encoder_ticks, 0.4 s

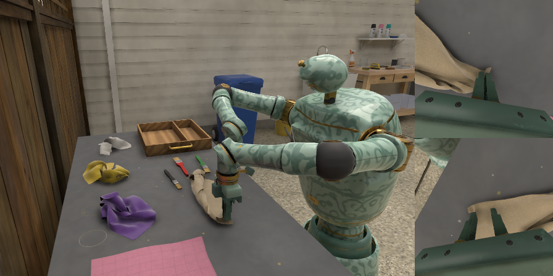R joints 124 28 -108 114 126 -89 146, 471 -90 36, 0 0 -100, 60 80 0, 30. L joints 120 22 -108 89 129 -93 91, 574 96 30, 1 0 -100, 1 100 1, 2. Torso joints 165. Base. Camera 886 816 563, -31 -89 -33, -94 33 0
3463,2366,814,3347,3479,1039,3704,30,3409,2304,824,3062,3515,993,3081,2,165,0,0,2048

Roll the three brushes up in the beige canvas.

3460,2367,813,3350,3473,1042,3704,30,3409,2304,824,3062,3515,993,3081,3,165,0,0,2048
